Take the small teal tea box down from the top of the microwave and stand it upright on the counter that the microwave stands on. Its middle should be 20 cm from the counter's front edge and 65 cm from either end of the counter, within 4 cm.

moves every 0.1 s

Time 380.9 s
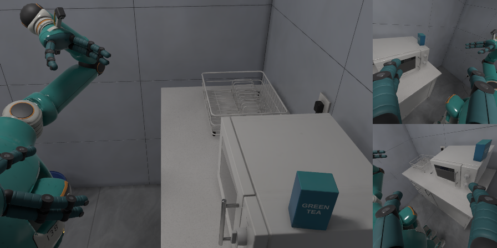C533 R442593349553542574573522435126t500425646i512574647m488574647e413632266 L431582443569530434436483425126t500575645i512426647m488426647e410620528

hold
L503501498
L507502495
L514505491
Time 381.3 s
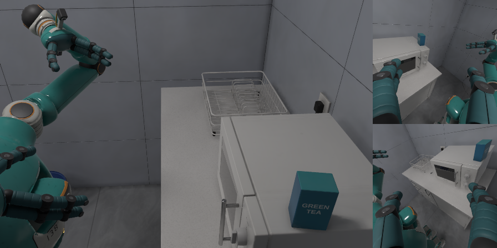C533 R442593349553542574573522435126t500425646i512574647m488574647e413632266 L433582442569530434436483425126t500575645i512426647m488426647e410620528

L521507487500499500500
L528510482500498499500
L534512478500497499500
L538513475501496498500e521499487
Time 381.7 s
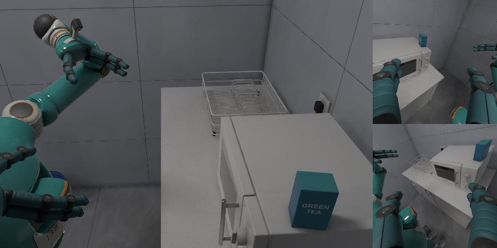C533 R442593349553542574573522435126t500425646i512574647m488574647e413632266 L446587433572529437438484423126t500575645i512426647m488426647e415621525

L540514472501495498500e526498482
L540515471501494498500
L540514471501493497500
L540515471501492497500
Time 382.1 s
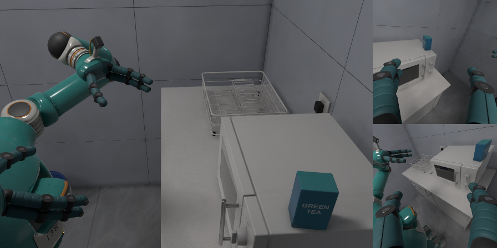C533 R442593349553542573573522435126t500425646i512574647m488574647e413631266 L463594420578528445445489417126t500575645i512426647m488426647e426619517

L540515471501491497500
L541515470501491496500
L541515470501491496500
L541515471501491497500
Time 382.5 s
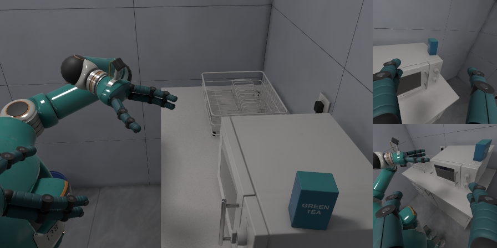C533 R442593349553542573573522435126t500425646i512574647m488574647e413632266 L481600407586525456456493410126t500575645i512426647m488426647e438619502

L541515472502491497500
L542515471502491497500
L542515471501492497500
L542515472501493497500
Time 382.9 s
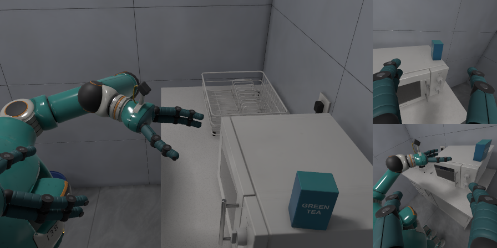C533 R442593349553542573573522435126t500425646i512574647m488574647e413631266 L499607395592522468467498405126t500575645i512426647m488426647e447621486

L542515473501494498500
L543514474501494498500
L545514475500495498500
L545514477
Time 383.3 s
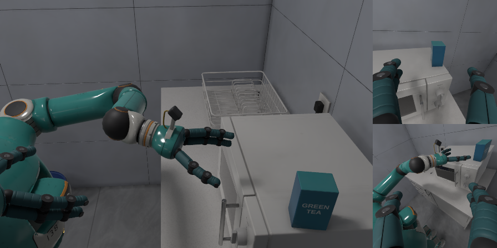C533 R442593349553542573573522435126t500425646i512574647m488574647e413631266 L518613383595519475475500403126t500575645i512426647m488426647e452624471

L544513480500499500500
L540510485500499500500
L534508489
L526507493
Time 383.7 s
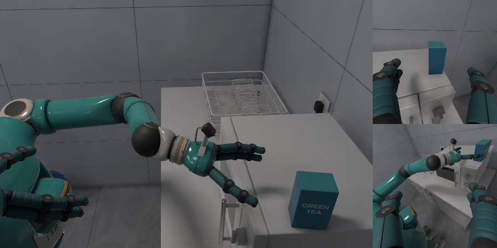C533 R442593349553542573573522435126t500425646i512574647m488574647e413631266 L534617376595519476476501403126t500575645i512426647m488426647e453626460

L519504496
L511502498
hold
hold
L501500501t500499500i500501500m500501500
